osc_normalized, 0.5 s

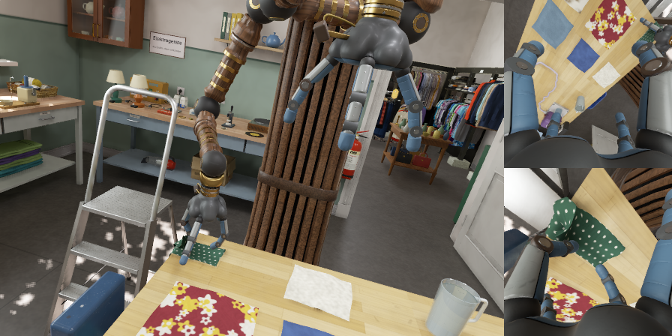R 428 -211 908, 0 0 -100, -4 100 0, 55, tips 0 -37 179, 145 0 158, 0 37 178, -144 0 159. L 682 146 1428, 0 0 -100, 0 -100 0, 195, tips 0 110 179, 110 0 179, 0 -110 179, -110 0 179. Camera 1272 141 1524, -91 -25 -34, -32 93 17

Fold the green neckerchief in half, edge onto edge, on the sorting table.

[-0.019, 0.038, -0.223, -0.001, 0.004, 0.076, 0.44, 0.000, 0.000, 0.000, 0.000, 0.000, 0.000, 0.000, 0.000, 0.000, 0.000, 0.000, 0.000, 0.000, 0.000, 0.000, 0.000, 0.000, 0.000, -1.00, 0.000, 0.000, 0.000, 0.000, 0.000, 0.000, 0.000, 0.000, 0.000, 0.000, 0.000, 0.000]
